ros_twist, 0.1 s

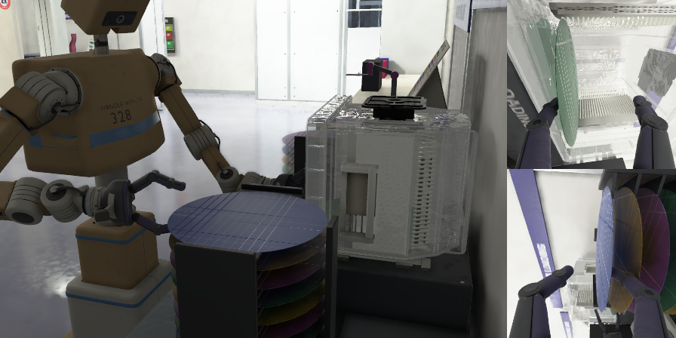R 452 -435 1113, 98 20 0, 0 0 -100, 54, tips 0 -36 146, 0 34 146. L 641 28 995, 96 -26 9, -9 3 100, 112, tips 0 73 147, 0 -55 152. Base. Camera 885 -1255 1455, -31 91 -29, 95 32 -2

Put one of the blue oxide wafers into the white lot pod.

right_twist: {linear: {x: 0.000, y: 0.000, z: 0.000}, angular: {x: 0.00, y: 0.00, z: 0.00}}
right_gripper: {position: 0.050}
right_thumb: {thumb_x: 0.000, thumb_y: 0.047, thumb_z: 0.010}
right_index: {index_x: 0.000, index_y: -0.036, index_z: 0.011}
left_twist: {linear: {x: 0.000, y: 0.000, z: 0.000}, angular: {x: 0.00, y: 0.00, z: 0.00}}
left_gripper: {position: 0.126}
left_thumb: {thumb_x: 0.000, thumb_y: 0.000, thumb_z: 0.000}
left_index: {index_x: 0.000, index_y: -0.030, index_z: -0.023}
cmd_vel: {linear: {x: 0.000, y: 0.000}, angular: {z: 0.00}}
